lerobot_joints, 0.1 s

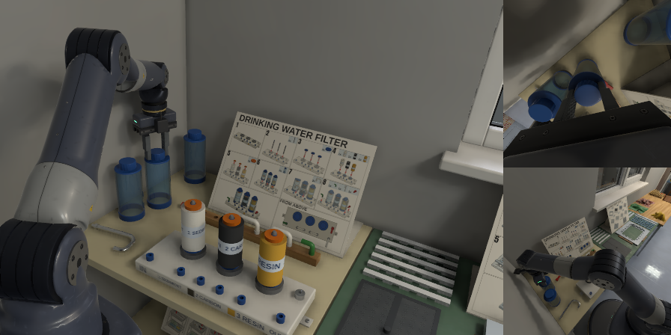R joints -25 55 50 0 75 -45, 600 256 167, 0 0 -100, 94 -34 0, 43. Torso joints 465. Base. Camera -217 -490 686, 79 42 -45, 50 -87 6
{"j1.pos": -25.3, "j2.pos": 54.7, "j3.pos": 50.1, "j4.pos": -0.1, "j5.pos": 75.4, "j6.pos": -44.8, "grip.pos": 39, "t1.pos": 465.4, "forward.pos": 0.0, "left.pos": 0.0, "turn_left.pos": 0.0}

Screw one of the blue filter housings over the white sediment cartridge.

{"j1.pos": -25.4, "j2.pos": 54.1, "j3.pos": 49.7, "j4.pos": -0.2, "j5.pos": 76.2, "j6.pos": -44.7, "grip.pos": 30, "t1.pos": 465.4, "forward.pos": 0.0, "left.pos": 0.1, "turn_left.pos": 0.0}
